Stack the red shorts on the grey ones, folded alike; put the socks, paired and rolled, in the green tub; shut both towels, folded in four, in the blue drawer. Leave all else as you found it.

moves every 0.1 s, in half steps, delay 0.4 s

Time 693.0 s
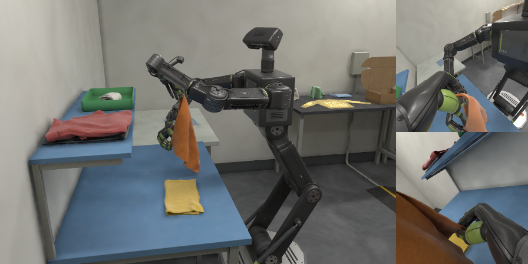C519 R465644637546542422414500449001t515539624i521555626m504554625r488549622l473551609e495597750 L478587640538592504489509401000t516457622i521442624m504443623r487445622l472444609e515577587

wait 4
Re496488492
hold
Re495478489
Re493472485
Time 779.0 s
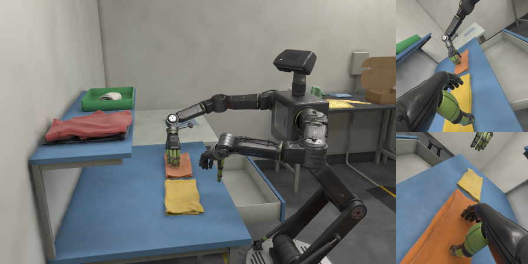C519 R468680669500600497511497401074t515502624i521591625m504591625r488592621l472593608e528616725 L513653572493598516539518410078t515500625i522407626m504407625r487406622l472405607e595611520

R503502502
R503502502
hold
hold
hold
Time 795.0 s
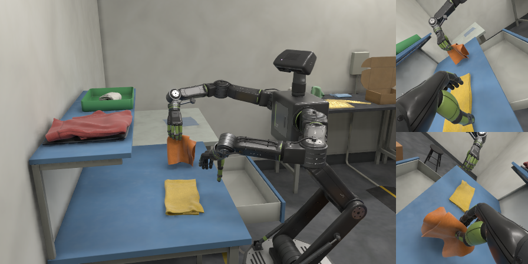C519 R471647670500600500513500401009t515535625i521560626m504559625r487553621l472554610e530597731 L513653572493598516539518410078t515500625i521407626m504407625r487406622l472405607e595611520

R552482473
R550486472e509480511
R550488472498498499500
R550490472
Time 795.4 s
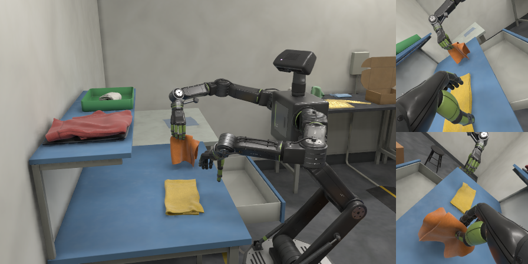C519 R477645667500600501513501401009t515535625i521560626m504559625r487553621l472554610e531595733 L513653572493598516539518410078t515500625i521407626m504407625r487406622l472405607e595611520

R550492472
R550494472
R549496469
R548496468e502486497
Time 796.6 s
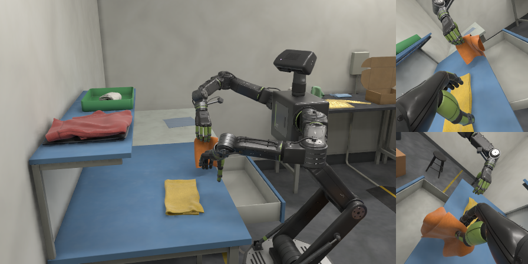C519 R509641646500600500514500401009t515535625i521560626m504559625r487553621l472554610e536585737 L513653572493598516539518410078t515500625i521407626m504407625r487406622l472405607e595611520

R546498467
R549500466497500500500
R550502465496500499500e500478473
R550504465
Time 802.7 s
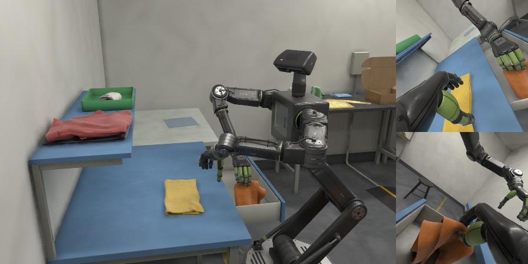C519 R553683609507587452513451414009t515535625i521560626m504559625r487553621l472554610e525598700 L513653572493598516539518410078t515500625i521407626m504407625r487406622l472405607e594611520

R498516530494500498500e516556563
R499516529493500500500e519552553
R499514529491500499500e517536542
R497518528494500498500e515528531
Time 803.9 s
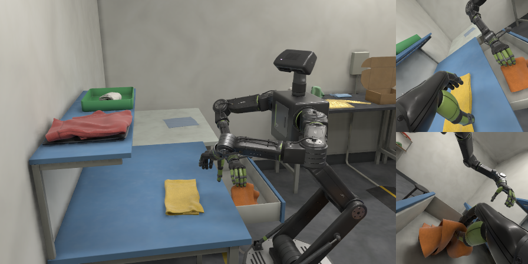C519 R550695627509578439511438422009t515535625i521560626m504559625r487553621l472554610e532626733 L513653572493598516539518410078t515500625i521407626m504407625r487406622l472405607e594611520

R499512514e509514509
Re503504502
R500498503
hold
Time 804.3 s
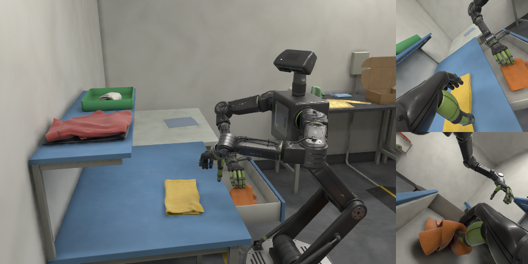C519 R550700632510576436511435424009t515535625i521560626m504559625r487553621l472554610e535630737 L513653572493598516539518410078t515500625i522407626m504407625r487406622l472405607e594611520

hold
R500502510497500500500
R500508520
R500512524e509508514
R498512523497500500500e511510515
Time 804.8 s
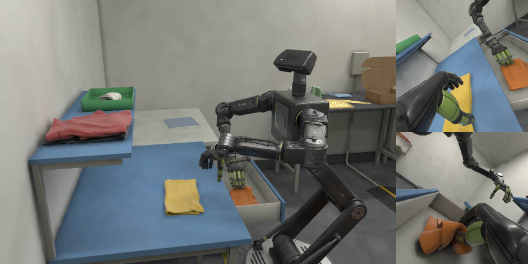C519 R550701633510576436511435425009t515535625i521560626m504559625r487553621l472554610e536632738 L513653572493598516539518410078t515500625i521407626m504407625r487406622l472405607e594611520

R498510523e511508513
R498512523e509506511
R498514520e509508509
R499516519e509510509
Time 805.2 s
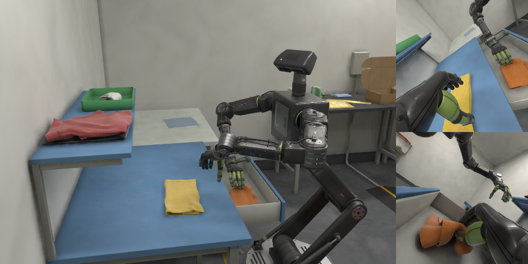C519 R549703636510575435511434426009t515535625i521560626m504559625r487553621l472554610e537632740 L513653572493598516539518410078t515500625i521407626m504407625r487406622l472405607e594611520

R499514519e509510509
R499516519e510510510
R499518514e509512504
R502518511e507514500
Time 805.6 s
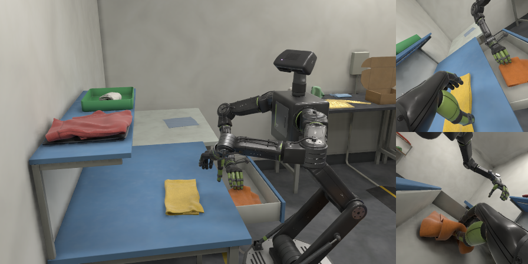C519 R548706641510574434511433426009t515535625i521560626m504559625r487553621l472554610e539634743 L513653572493598516539518410078t515500625i521407626m504407625r487406622l472405607e594611520

R503512507e504510501
R500502503
hold
hold
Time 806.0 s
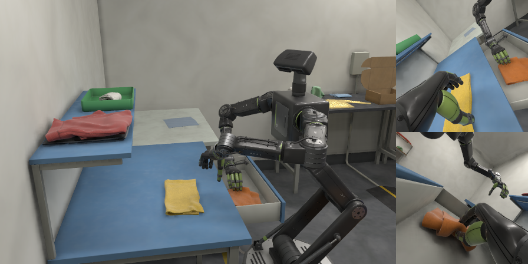C519 R548710644510574434511433426009t515535625i521560626m504559625r487553621l472554610e542636745 L513653572493598516539518410078t515500625i521407626m504407625r487406622l472405607e594611520

hold
Lt500501500i499498500m500506499r500501500
Lt500505500i497494500m501526491r500518497l501508503
Lt500509499i495490499m501541473r501542482l504533501
Lt500510499i495490498m502541460r502550457l507555480
Lt500508498m503525460r502535452l505547456
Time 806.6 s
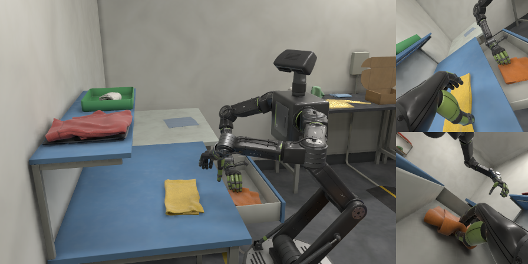C519 R548711645510574434511433426009t515535625i521560626m504559625r487553621l472554610e542638745 L513653572493598516539518410078t515500625i522407626m504407625r487406622l472405607e594611520

Lm502509475l502522454
Lm500502489l500503474
Lm500500496l501499492
Lr501500498l501501497
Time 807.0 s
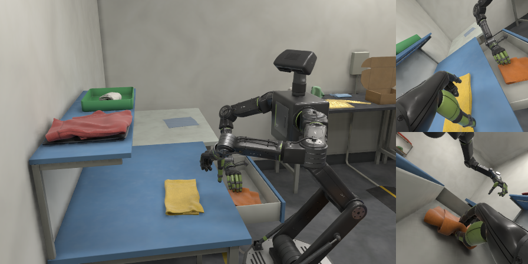C519 R548711645510574434511433426009t515535625i521560626m504559625r487553621l472554610e542638745 L513653572493598516539518410071t515508624i517397625m504447600r488447604l476439608e594611520

L505498504t500498501i499501501r501500498l501500498
L522500518498502499500r500500498l500500498
L541504535496506499500t501496501i500503501r500499497l500499498
L551506542496506499500r500500498
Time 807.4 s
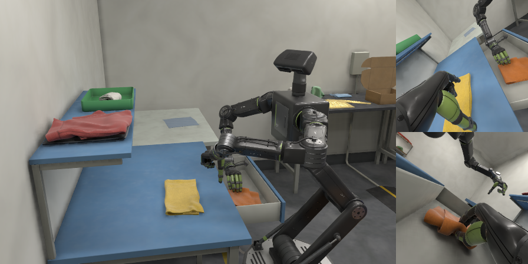C519 R548711645510574434511433426009t515535625i521560626m504559625r487553621l472554610e542638745 L513653572493598516539518410072t515512623i516395624m506456575r490461570l479462563e594611520

L553508543494506498500t500497501i500503501
L550512543495506496500r500500499
L548512542497506498500t500497501i500504501
L548514542497506498500t500494501i500505501m500500499l500500499
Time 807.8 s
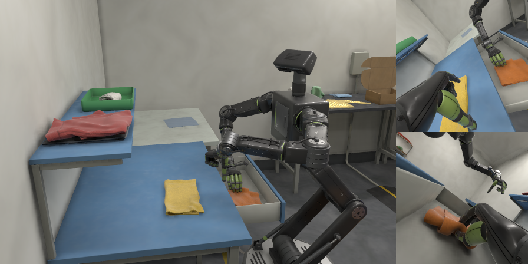C519 R548711645510574434511433426009t515535625i521560626m504559625r487553621l472554610e542638745 L517653576494599515537516409069t515510624i515396624m506456574r490460568l479462561e596611520

L547514541496508499500t500497500i500503500m500501500l500499500
L547516541496508499500t500499500i500503500
L547518541496506499500t500495501i500506501m500500498r500499498l500500499
L547520541495506496500t500501500i499500500m500499500r499500500l500501500e498496499
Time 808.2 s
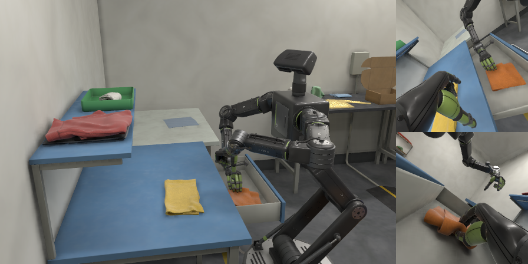C519 R548711645510574434511433426009t515535625i521560626m504559625r487553621l472554610e542638745 L530656586496599511533512406063t515507625i515400625m506456574r490460566l479461560e600611518

L547520541497506498500t500496500i500504500m500500499l500500499
L546522543496506499500t500501499i500499499m500500501r500500501l500500501
L546526543496506499500t500499499i501502499m500500501
L544530542496508499500t500498499i500502499
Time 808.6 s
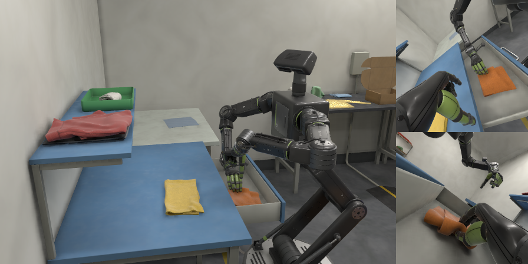C519 R548711645510574434511433426009t515535625i521560626m504559625r487553621l472554610e542638745 L539660593497600508528509404058t515503625i515405626m506457574r490460566l479460559e602612518

L545532540496508499500t500497500i500505500
L542532540497506500500t500495500
L541534539497506500500t500498500i500503500
L539536538497506498500t500494500i500507500m500500499r500500499l501500499
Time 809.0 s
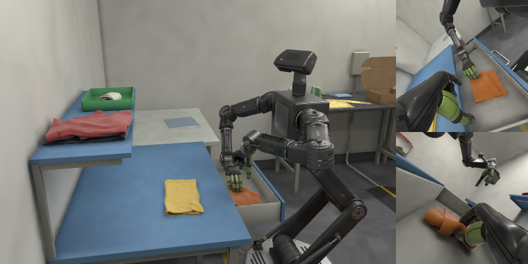C519 R548711645510574434511433426009t515535625i521560626m504559625r487553621l472554610e542638745 L550666603499600505523505403054t515501625i515407625m506456574r490460566l478461560e600612519

L536540536497506498500i500504500m499500500r500500501l501500500
L531542532497506500500i500503500m500501500e469518512
L529544528497504500500t500496500i500502500m500500501r500500501e472524515
L529546528t500496500e477532515
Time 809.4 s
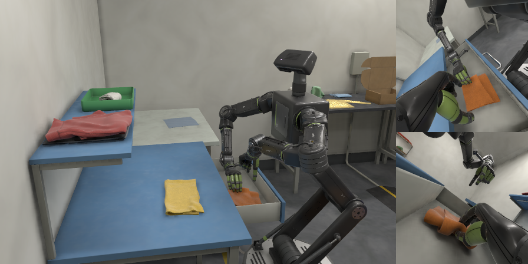C519 R548711645510574434511433426009t515535625i521560626m504559625r487553621l472554610e542638745 L559674612499600502518502402048t515497624i515412625m506456574r490460566l478461560e595615520

L527552527i500504500
L521556522t500496500
L514558518t500496500
L509560511t499500500m500500499
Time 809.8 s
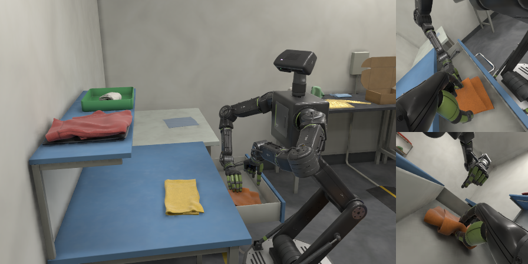C519 R548711645510574434511433426009t515535625i521560626m504559625r487553621l472554610e542638745 L565684618500600500515500401040t515492625i515417625m506457574r490460566l479461560e588620523

L508560506t500496500i500506500m500500498r500500499l500500499
L505538504t500499500i500502500m500500499l500500499
Lt501493499i501506499m500500499r500500498
Lt500500499i500497500m500500501r500500501l500500501
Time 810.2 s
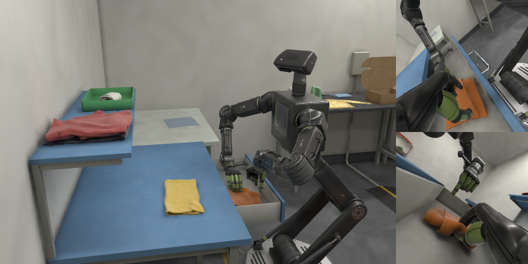C519 R548711645510574434511433426009t515535625i521560626m504559625r487553621l472554610e542638745 L569695623500600500514500401035t515488624i515420625m506456575r490460566l479461560e585629527

Lt500501500r500500501l500500501
hold
hold
L501498498
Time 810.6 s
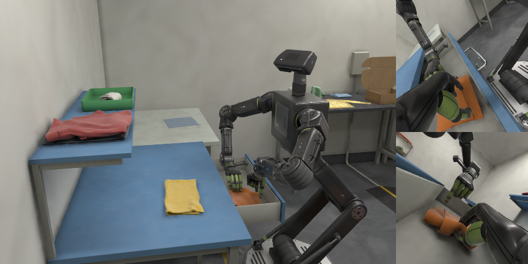C519 R548711645510574434511433426009t515535625i521560626m504559625r487553621l472554610e542638745 L570704624500600500514500401028t515484624i516425625m506456573r490460565l479461559e585634529

hold
L503498500
hold
hold
L506510502500504500500
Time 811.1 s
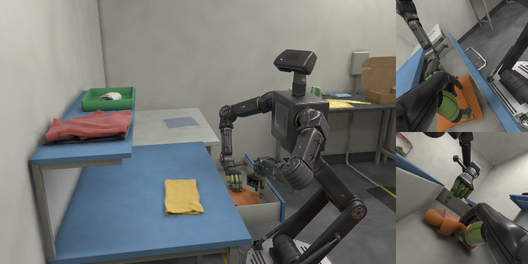C519 R548711645510574434511433426009t515535625i521560626m504559625r487553621l472554610e542638745 L570704623500600500514500401032t515486624i515421625m506456574r490460566l479461560e585634528

L510520503500506500500
L511524505500506500500
L509524504500506500500
L506524502500506500500
L506524502
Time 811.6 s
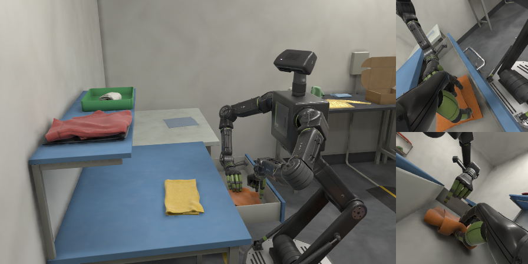C519 R548711645510574434511433426009t515535625i521560626m504559625r487553621l472554610e542638745 L571705624500600500513500401032t515486624i515421625m506456574r490460566l479461560e585635529

L503514502500502500500
hold
hold
hold
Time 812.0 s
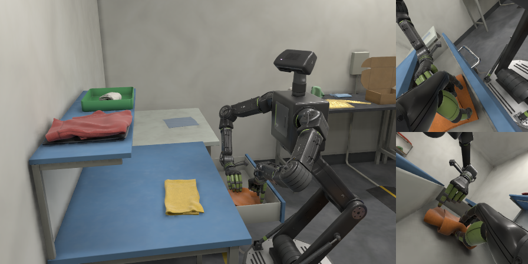C519 R548711645510574434511433426009t515535625i521560626m504559625r487553621l472554610e542638745 L572711624501600500508500400032t515486624i515421625m506456574r490460566l479461560e585637530

L502500501
L502504501
hold
hold
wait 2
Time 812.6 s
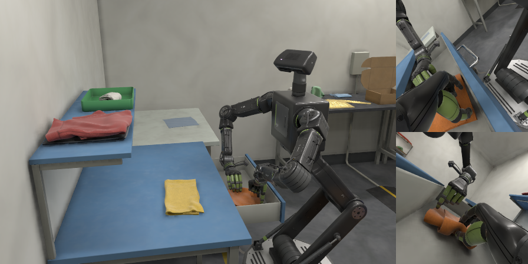C519 R548711645510574434511433426009t515535625i521560626m504559625r487553621l472554610e542638745 L572712624501600500508500400032t515486624i515421625m506456574r490460566l479461560e584638531

L503500500
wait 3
L500500500
L500504500
hold
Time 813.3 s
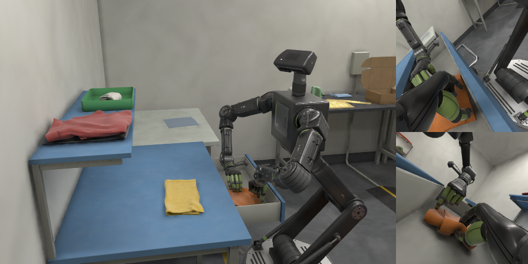C519 R548711645510574434511433426009t515535625i521560626m504559625r487553621l472554610e542638745 L572713624500600500508500400032t515486624i515421625m506456574r490460566l479461560e584639531

hold
hold
L502502501
L502504501
hold
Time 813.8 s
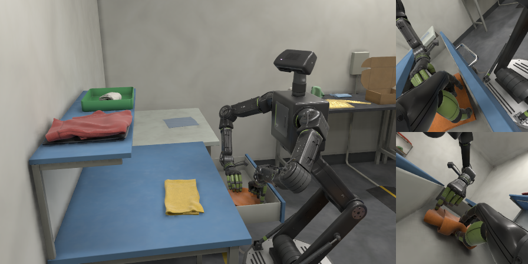C519 R548711645510574434511433426009t515535625i521560626m504559625r487553621l472554610e542638745 L572714624501600500508500400032t515486624i515421625m506456574r490460566l479461560e584639531

hold
hold
L503502500
L503504500
hold
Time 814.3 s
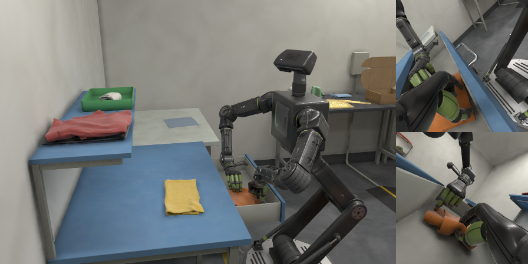C519 R548711645510574434511433426009t515535625i521560626m504559625r487553621l472554610e542638745 L572715624501600500508500400032t515486624i515421625m506456574r490460566l479461560e584639531

hold
hold
L502500501
hold
hold
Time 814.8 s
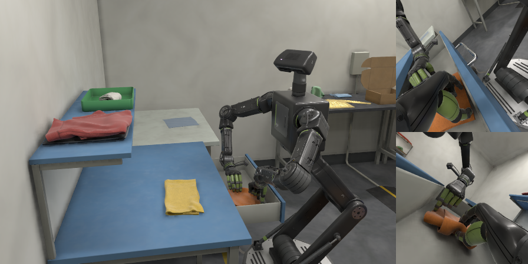C519 R548711645510574434511433426009t515535625i521560626m504559625r487553621l472554610e542638745 L572715624501600500508500400032t515486624i515421625m506456574r490460566l479461560e585640531

hold
L500502500
L500504500
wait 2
L499500502500498500500
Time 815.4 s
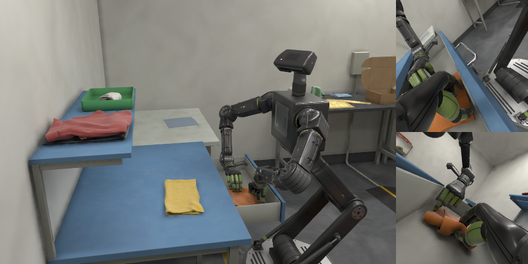C519 R548711645510574434511433426009t515535625i521560626m504559625r487553621l472554610e542638745 L572716624500600500508500400032t515486624i515421625m506456574r490460566l479461560e585640531

L495500504500496500500
L492500504499494502500
L492500501499494502500
L493500503500494500500
L492500504500494500500i499499500
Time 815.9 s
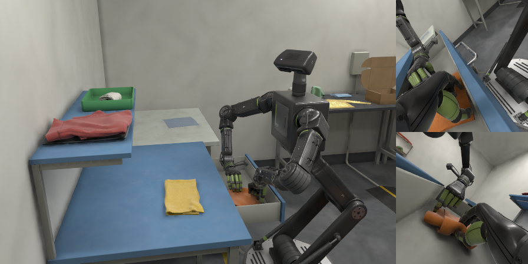C519 R548711645510574434511433426009t515535625i521560626m504559625r487553621l472554610e542638745 L572716624501600500508500400032t515486624i515421625m506456574r490460566l479461560e585640531

L492500504500494500500
L492500501500494500500
L493500503499494502500
L493498503499492502500
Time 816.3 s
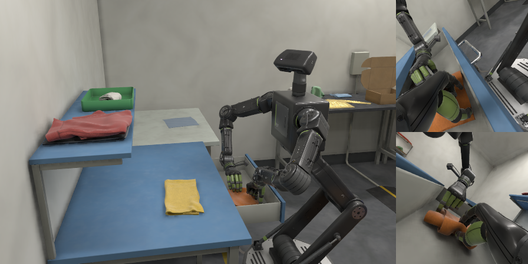C519 R548711645510574434511433426009t515535625i521560626m504559625r487553621l472554610e542638745 L570716625500600500513500401032t515486624i515421625m506456574r490460566l479461560e585641532

L492498504500494500500
L492500504500494500500
Li501499500
hold
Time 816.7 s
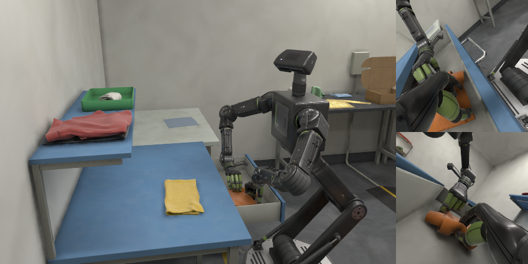C519 R548711645510574434511433426009t515535625i521560626m504559625r487553621l472554610e542638745 L568716626500600500517500402032t515486624i515421625m506456574r490460566l479461560e585642532

hold
Li500498501
L503494500
R501498498t500501500i500499500m500499500r500502501l500503500 L506480499
R502496497t500497500i500502500m500503500r500508501l500508500 L504466498
R502494497t500495500i500504500m500504500r501509500l500507500 L502458497502502501500i500501499
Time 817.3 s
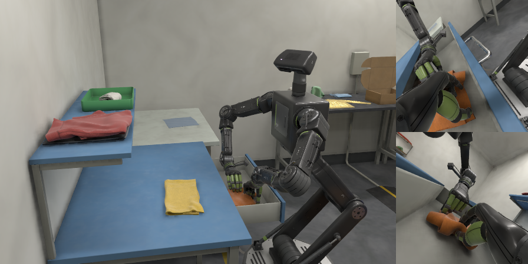C519 R548711645510574434511433426009t515535625i521560626m504559625r487553621l472554610e542638745 L566716626500600500522500402032t515486624i515421625m506456574r490460566l479461560e585644533

R502494497t500494499i500505499m500505499r501509499l500508500 L502458494503502500500
R502494494t500494499i500505500m500505500r500508500l501508500 L500458490504502501500
Rt500495500i500505500m500505500r500507500l500508500 L498458489504502501500e502464484
R502496497t500496500i500504500m500505500r500506500l500507500 L495460489504504501500
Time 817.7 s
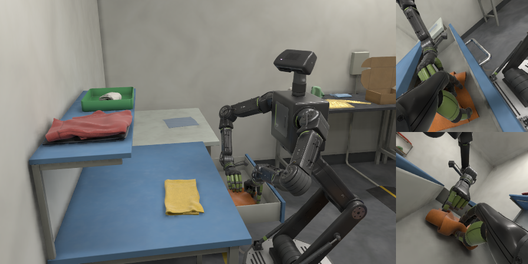C519 R548711644510574434511433426011t515534625i521560626m504560626r487555622l472557610e542638745 L567713626500600500521500402033t515486624i515419626m506456574r490460566l479461560e585642532

R501494498t500496500i500504500m500504500r500504500l500505500 L493460490504504501500
R501494506504500501500 L494460488504502501500
R501496513507500500500t500497500i500502500m500502500r500502500l500502500 L494462488504502501500
R499496514509500501500r500502500 L491464489504502501500
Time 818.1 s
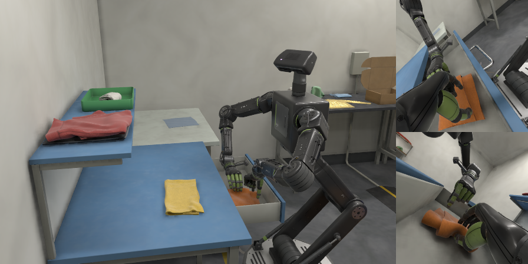C519 R548711643510574434511433426023t515527624i521566625m504566625r488566622l473568610e542638744 L566704624499600503520503402033t515486624i515420625m506456574r490460566l479461560e586635528

R499498514509500501500t500498500i500502500m500502500r500503500l500502500 L488464489504502501500
R498496516509500501500r500502500 L484462488504502501500
R499492519512500501500t500497500i500503500m500503500r500503500l500503500 L484462488504502501500
R497470528516500502500e506460526 L482464487504502501500
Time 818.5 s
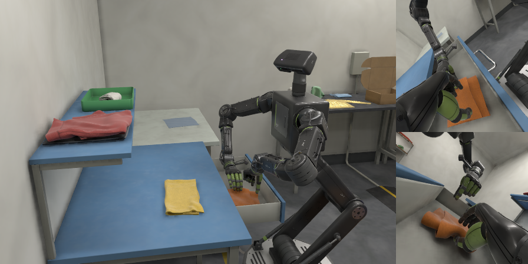C519 R548710645510576436511435425031t515524624i521570625m504570625r488570621l473572610e542636745 L565695622499600506518506402033t515486624i515420625m506456574r490460566l479461560e588628525

R497452535518500503500t500496500i500504500m500504500r500503500l500504500 L482466487504502501500
R496440536519500504500 L481466486504502501500
R497438532518500503500t500497500i500503500m500503500r500503500l500503500 L481470486504502501500
R495436528516500502500 L489482492
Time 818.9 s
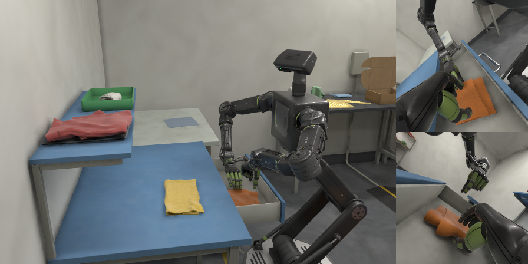C519 R547709648509581442512441420035t515522624i521572625m504572625r488573621l472574610e541632748 L561687619498600510516510402033t515486624i515420625m506456574r490460566l479461560e590623523

R494440523512498501500e504424508
R495462514507498500500e505456506 L502498501
Re502484504
R502498501
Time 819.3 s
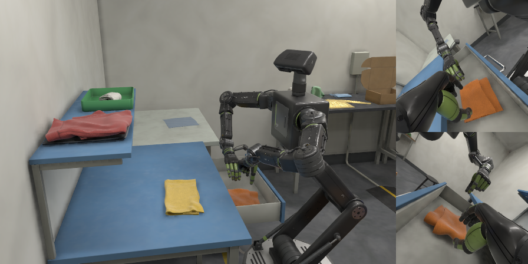C519 R546698656506588454513453412043t515518624i521576625m504576625r488576622l472578610e543616754 L556680616498599513515513402033t515486624i515420625m506456574r490460566l479461560e593619521

hold
hold
hold
R503498500
